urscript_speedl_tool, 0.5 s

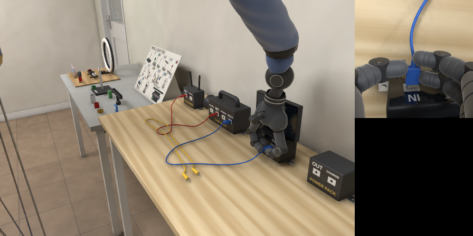R 255 513 886, -6 99 15, -45 -17 88, 10, tips 0 -19 159, 15 8 161, -15 18 161. Base. Camera 558, -2 40 92, 100 5 0

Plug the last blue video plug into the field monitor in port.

speedl(in_tool([-0.017, 0.000, 0.001, 0.00, 0.00, 0.00]), a=5)
rq_move(255)
set_thumb([0.000, 0.034, -0.025])
set_index([0.000, -0.028, -0.019])
set_middle([0.000, -0.026, -0.016])
set_base([0.000, 0.000, 0.000])
